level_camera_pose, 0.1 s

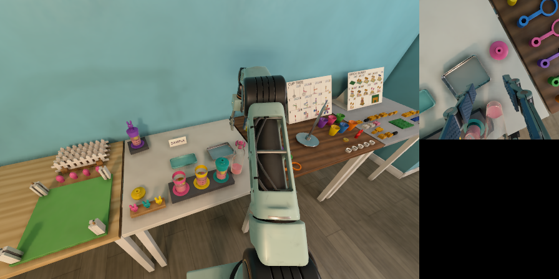R 157 539 720, 0 100 9, 100 -1 8, 55. Base. Camera 739, 0 66 75, 100 0 0
R539635430500600509600499508055 B500500500

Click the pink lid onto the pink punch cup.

R545646437500599511600499507055
